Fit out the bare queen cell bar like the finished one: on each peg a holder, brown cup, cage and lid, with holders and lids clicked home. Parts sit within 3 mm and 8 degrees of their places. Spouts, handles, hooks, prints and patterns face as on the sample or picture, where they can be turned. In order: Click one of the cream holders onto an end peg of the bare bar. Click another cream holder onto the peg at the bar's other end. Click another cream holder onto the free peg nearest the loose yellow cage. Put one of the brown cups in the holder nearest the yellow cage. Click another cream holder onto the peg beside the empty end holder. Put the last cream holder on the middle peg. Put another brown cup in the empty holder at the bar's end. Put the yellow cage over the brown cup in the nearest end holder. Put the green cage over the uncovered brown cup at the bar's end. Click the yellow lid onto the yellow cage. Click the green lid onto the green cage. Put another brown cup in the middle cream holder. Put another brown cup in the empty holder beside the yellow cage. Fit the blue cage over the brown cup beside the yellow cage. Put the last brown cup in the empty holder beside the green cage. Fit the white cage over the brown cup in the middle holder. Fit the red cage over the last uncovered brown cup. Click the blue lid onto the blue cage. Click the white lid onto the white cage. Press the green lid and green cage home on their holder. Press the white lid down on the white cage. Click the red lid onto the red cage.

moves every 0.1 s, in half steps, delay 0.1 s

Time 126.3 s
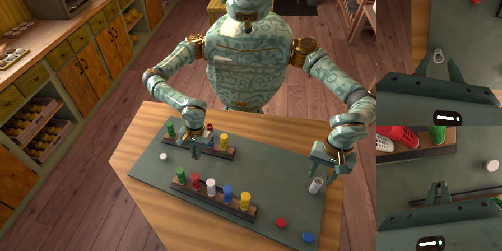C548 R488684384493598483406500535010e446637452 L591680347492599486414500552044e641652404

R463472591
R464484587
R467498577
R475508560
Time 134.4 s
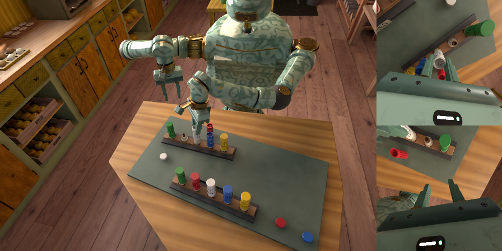C548 R469660439502598482401499484044e420630498 L492676404485599494464500593027e568645411

L502516499e499520503
R500500500 L501522497
L499524498
L499524498
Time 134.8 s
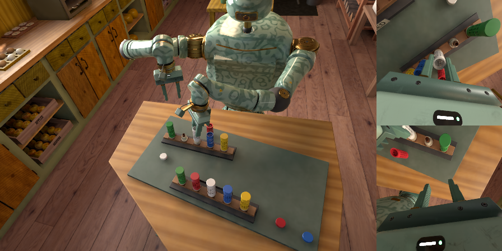C548 R469660439502598482401499484044e420630498 L492679404484599494464500593027e568649411

hold
L502510499
hold
hold
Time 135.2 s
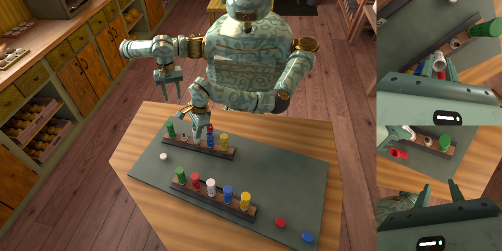C548 R469660439502598482401499484044e420630498 L492681404484599494464500593027e569650411

L502502499
L501498502500500500512
hold
hold
hold
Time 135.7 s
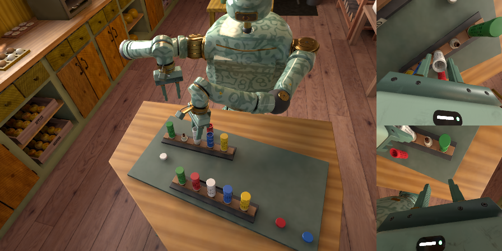C548 R468660439502598482401499484044e420630498 L492681404484599494464500593039e569650411

L500496500
L500484500
L501472502
L503462501
L501458502
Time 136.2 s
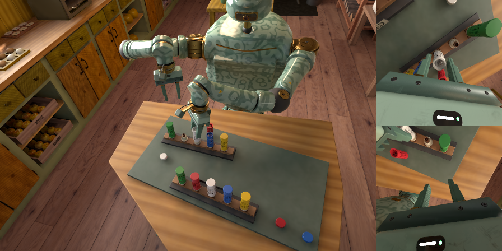C548 R468660439502598482401499484044e420630498 L491678404484599494464500593039e568647411

L495464497
L488476495
L491488497
hold
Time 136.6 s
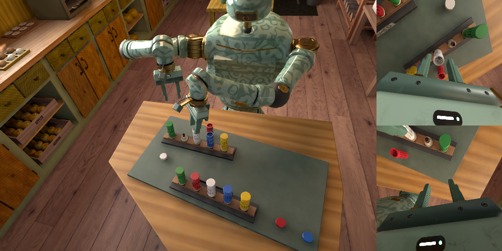C548 R468660439502598482401499484044e420630498 L490670403484599495464499593039e566642413

hold
L502500499498500501476
hold
L501498502500500500500
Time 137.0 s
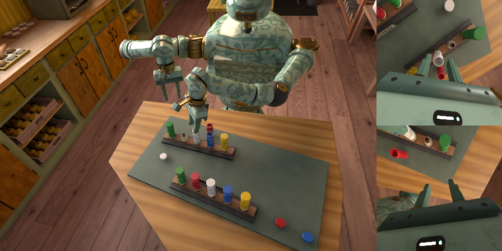C548 R468660439502598482401499484044e420630498 L490670403484599494464500593017e566642413

L501498502
L501500502
L501506502
L500512500
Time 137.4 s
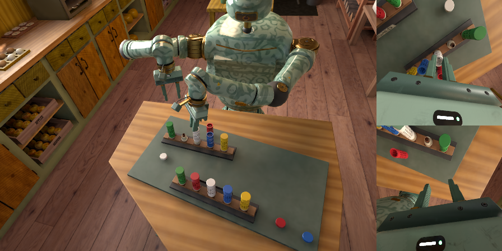C548 R468660439502598482401499484044e420630498 L490671403484599494464500593015e566642413

L500514500
L501512502
L501518502
L500524500
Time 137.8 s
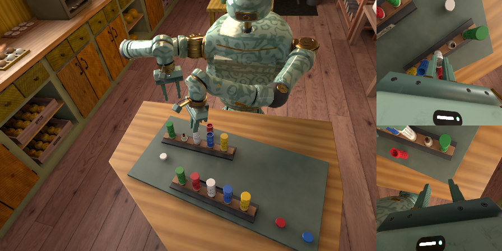C548 R469660439502598482401499484044e420630498 L490672403484598493464500593015e566643413

L500526500
L500524500
hold
hold
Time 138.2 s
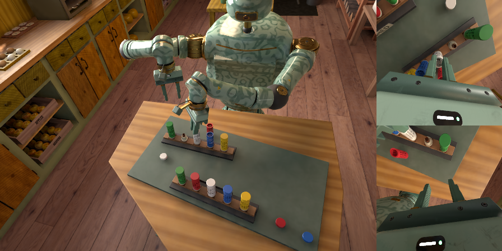C548 R469660439502598482401499484044e420630498 L490675403484598493464500593015e567645412

hold
L500518500
L500524500
L498526501
L498528501
L498528501
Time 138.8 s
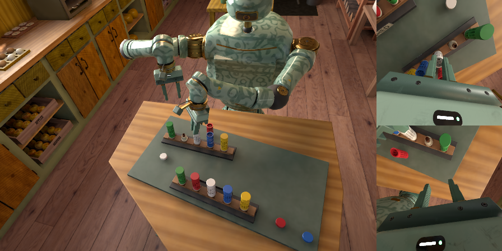C548 R469660439502598482401499484044e420630498 L490675403484598493464501593015e567645412

hold
hold
L498512501
L498496501504500499515
L498494501
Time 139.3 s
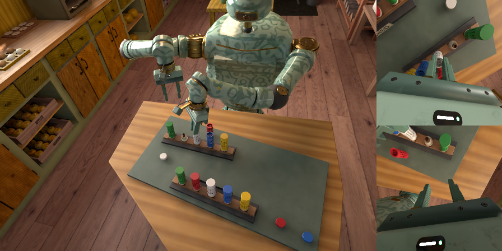C548 R468660439502598482401499484044e420631498 L490675403485599494464500593024e566645412

hold
L501496502
L502494499
L504488499498500501500
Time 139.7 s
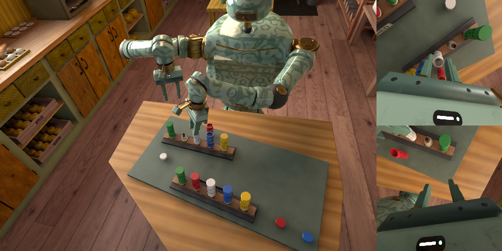C548 R468660439502598482401499484044e420630498 L490674403484599494464500593030e566644413

R503500501 L509478495497498503500
R511506496 L521472481497494503500
R522516491 L533474465497488505515
R542524479 L550482445497482505500
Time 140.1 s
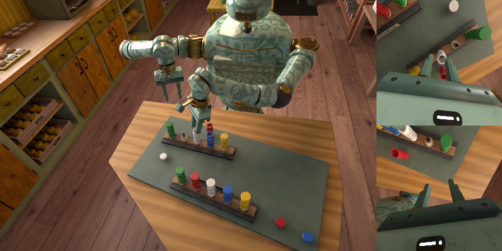C548 R470661438502598482401499484044e420630497 L493670400483598492461501592030e569642411

R558528465 L562490429496478508500
R574532454 L571500419496476508500
R583536449 L573508417496474508500
R586536448 L574512416495474506500
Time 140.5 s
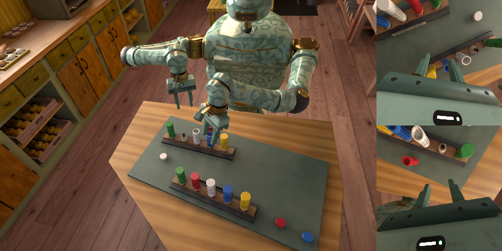C548 R483668430502598482401499484044e424631484 L506669385479597486446501584045e581643404

R587536450 L574514416495474506500
R579534452 L574520416495474506500
R567532460 L574522414494474506500
R548526473 L574524416494474506500
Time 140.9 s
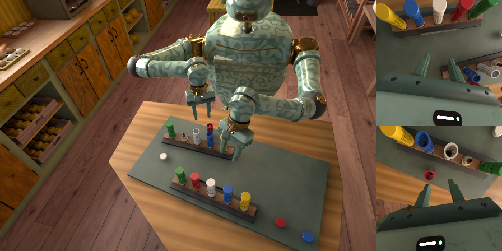C548 R500675420502598483401499484044e435633464 L522672367478595479431500572045e595648400

R528518483 L573524417494474506500
R512510492 L573524417492474507500
L574526416491476505500
L574526416493476504500
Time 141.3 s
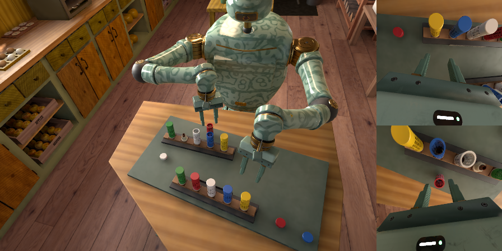C548 R506679416502598482401499484044e440635458 L537678348479593470419500558045e606653399

R501498502 L574526416493474504500
L574526416491474505500
L576526416490474503500
L576526416490474503500
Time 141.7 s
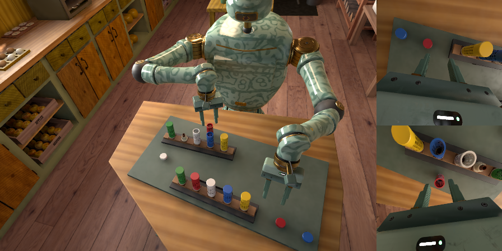C548 R506679416502598482401499484044e440635458 L556685328483590461408500540045e613656399

L573524419490474503500
L567522427492476502500
L558520436492480502500
L540518454494486500500
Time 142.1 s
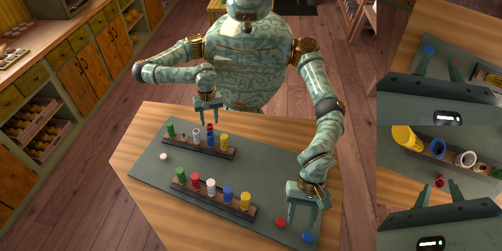C548 R506679416502598482401499484044e440635458 L570690312489588454403500523045e612655399

L523514472496490499500
L509506489
L501500497
L500498500498500501500
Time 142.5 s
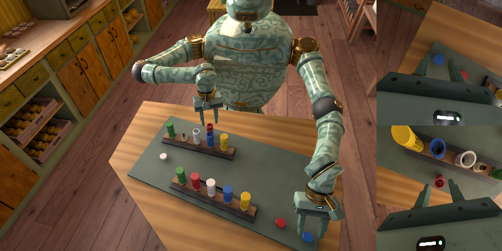C548 R506679416502598482401499484044e440635458 L574692308491587452402501519045e610654399

hold
hold
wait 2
R501508502 L499506503
R501516502 L498514501
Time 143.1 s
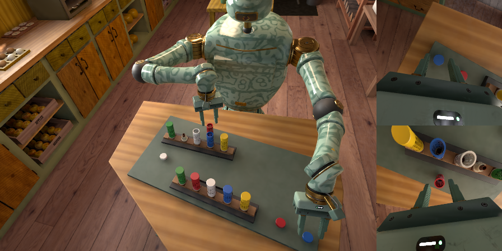C548 R506679416502598482401499484044e440635458 L574692308491587451402501519045e610654399

R500524500 L498522501
R500526500 L500522500
R501526502 L501516502
R501522502 L501510502
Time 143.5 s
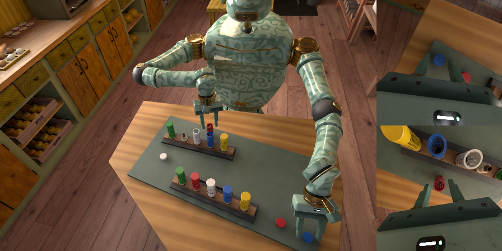C548 R506685416502598482401499484044e440640457 L573697307491587451402501519045e610656399

R501516502
R501510502
hold
hold
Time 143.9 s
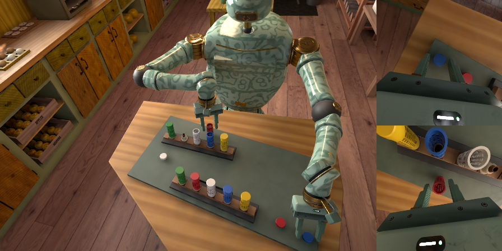C548 R506688416502598482401499484044e440641457 L573698308491587451402501519045e610657399

hold
R500498500500500500482 L501498502500500500477
hold
hold
R501498502500500500497
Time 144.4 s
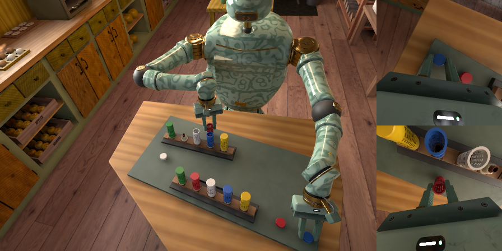C548 R506688416502598482401500484026e440641457 L573698308491587451402501519028e610657399

hold
L500500500500500500492
R501486502500500500496 L499488503
R501462502500500500509 L497468503
R498438501 L491450511
R491420499500498500500 L477444522500502500500
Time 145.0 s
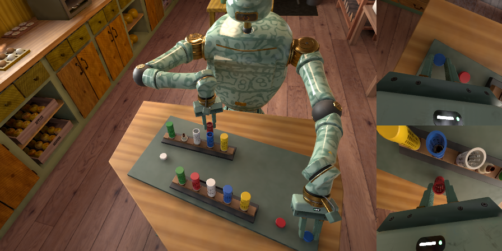C548 R506682416502598482401500484026e440636458 L573694308491587451402501519027e610655399

R477414494500496500500 L460442533500504500500
R462418491500492500500 L443442547500506500500
R448428489500490500500 L434442556500508500500
R441442485500488500500 L429444560500508500500
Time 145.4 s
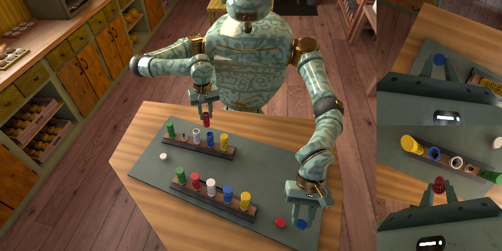C548 R500665415503598482402500479027e438627462 L563682316489587451403501522027e610653399

R436462482500486500500 L427444560502508499500
R434486483501486502500 L429446560502508499500
R438514484501488502500 L427448560500508500500
R445544486498490501500 L429454560500506500500
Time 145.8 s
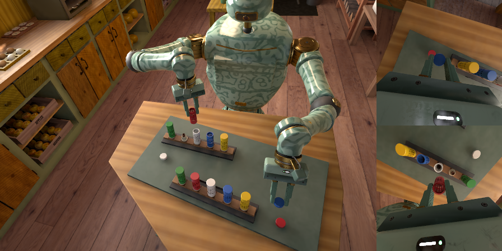C548 R486659411505599483405500470027e433629467 L548670328487587452404501528027e605650399

R457558488498490501500 L427460560500506500500
R470552492 L427466560502508499500
R484534497500498500500 L432472559503508501500
L441480552501506502500
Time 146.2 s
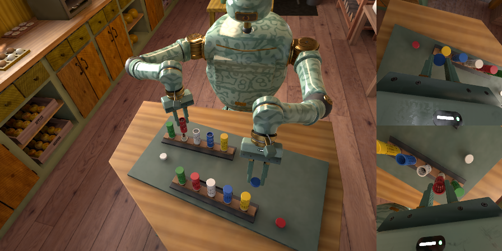C548 R477670409506598483406499465027e430638470 L532662341485587453406501533027e596646400

R501502502 L456490539500504500500
L470496526500504500500
L484500515
hold
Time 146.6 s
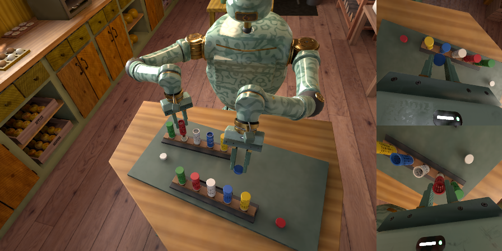C548 R477671409506598483407499464027e430639470 L524660348483587454407500536027e592645401

hold
hold
R501508502
R503518501498500501500
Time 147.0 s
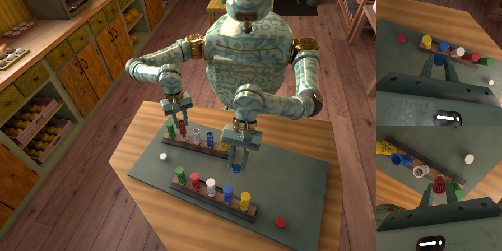C548 R477671409506598483407499465027e430639470 L523660349482587454407500536027e592645401

R503520501
R501518502
R500518500
R500518500
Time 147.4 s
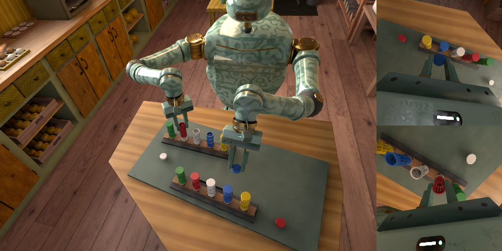C548 R477676409505598483406499465027e430642471 L523660349482587454407500536027e592645401

R502516499
R501520502
R501524502
R500522500
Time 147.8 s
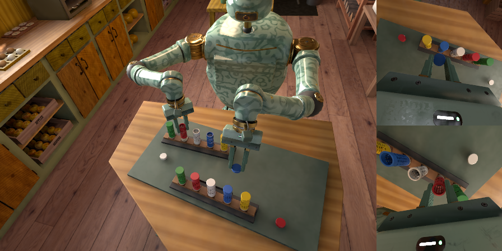C548 R477679409505598482406499465027e429644471 L523660349482587454407500536027e592645401

R500516500
hold
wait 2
R501502502
R501500502500500500512
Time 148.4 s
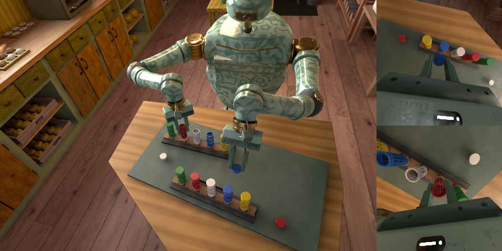C548 R477681408505598482407499464027e429645471 L523660349482587454407500536027e592645401

hold
R501494502
R501482502
R500470500
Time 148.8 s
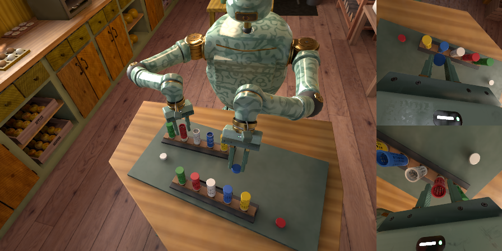C548 R477680409506598482407499465039e429644471 L523660349483587454407500536027e592645401

R502460499
R502456499
R503464495
R505476490
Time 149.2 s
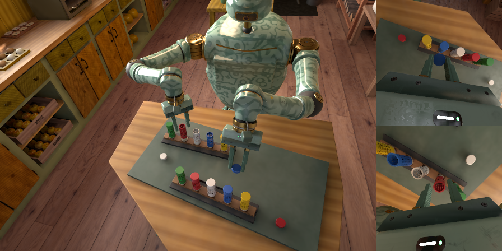C548 R478672408506598482407499464039e430639470 L523660349483587454407500536027e592645401

R505488494
R501494497
hold
R501500502500500500476
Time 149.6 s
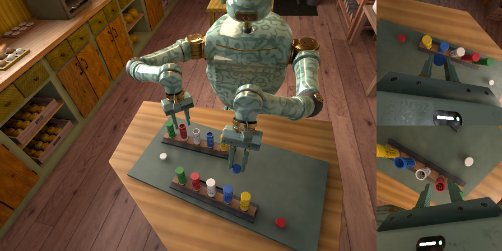C548 R478670407506598483406499465039e431638469 L523660349483587454407500536027e592645401

hold
hold
hold
hold
R500506500
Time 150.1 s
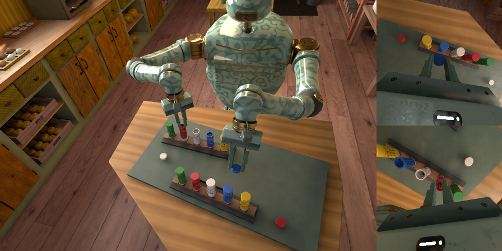C548 R478670407506598483406499465015e431638469 L523660349483587454407500536027e592645401

R500512500
R501512502
R501514502
R503520501
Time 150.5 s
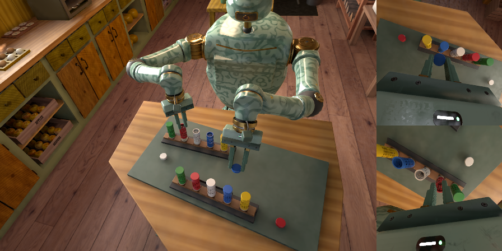C548 R478671407505598482406499465015e431639469 L523660349482587454407500536027e592645401

R502528499
R500528500
R500532500
hold
